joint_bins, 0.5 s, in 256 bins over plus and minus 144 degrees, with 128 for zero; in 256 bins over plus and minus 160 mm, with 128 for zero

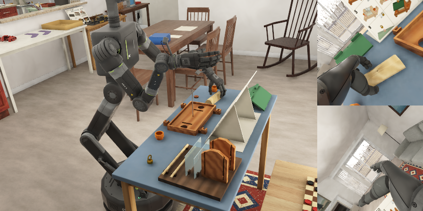R joints 28 -7 18 126 17 -58 68, 541 -252 469, 79 60 9, 60 -80 8, 96, tips 15 -12 123, 21 106 124, 4 106 125, -13 107 122, -28 104 102. L joints 26 30 -24 82 42 -59 -9, 537 250 31, 0 0 -100, -91 41 0, 64, tips 15 -7 125, 24 -86 126, 6 -87 125, -10 -40 66, -21 -39 59. Torso joints 362. Base. Camera 655 -1562 860, -25 86 -44, 97 24 -8

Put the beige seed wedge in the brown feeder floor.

128 128 128 128 128 128 128 255 128 128 128 128 128 128 128 128 128 128 128 128 128 128 128 128 128 128 127 128 129 127 171 128 128 128 128 128 128 128 128 128 128 128 128 128 128 128 128 128 128 128
